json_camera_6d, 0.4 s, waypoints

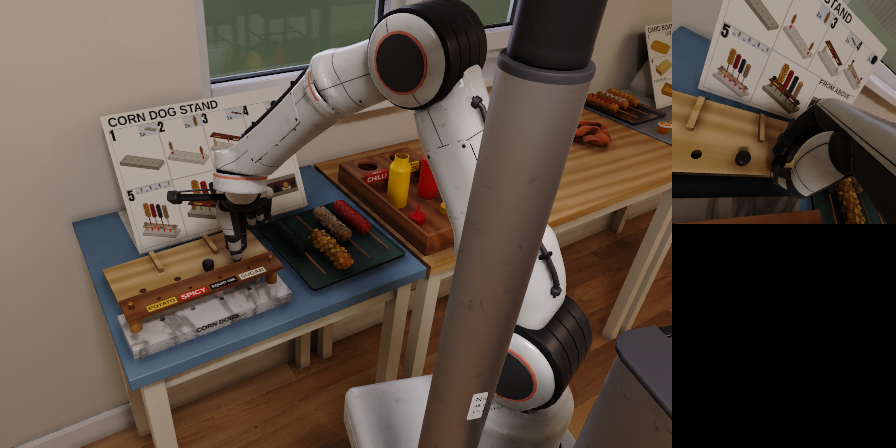R -208 49 1143, -5 82 57, -15 -57 81, 15, tips 22 49 176, 33 86 178, 9 84 177, -14 58 83, -30 57 75. Base. Camera 749, 4 -82 -56
{"arm": {"position": [-0.208, 0.049, 1.143], "rotation": [-0.987, 0.051, -0.151, -0.153, -0.572, 0.806], "gripper": 0.015, "thumb": [0.022, 0.049, 0.176], "index": [0.033, 0.086, 0.178], "middle": [0.009, 0.084, 0.177], "ring": [-0.014, 0.058, 0.083], "little": [-0.030, 0.057, 0.075]}, "base": [0.000, 0.000, 0.000]}

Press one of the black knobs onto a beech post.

{"arm": {"position": [-0.165, 0.021, 1.082], "rotation": [-0.988, 0.052, -0.148, -0.151, -0.566, 0.811], "gripper": 0.001, "thumb": [0.022, 0.062, 0.172], "index": [0.033, 0.079, 0.175], "middle": [0.008, 0.078, 0.175], "ring": [-0.015, 0.060, 0.079], "little": [-0.030, 0.058, 0.072]}, "base": [0.000, -0.001, 0.000]}
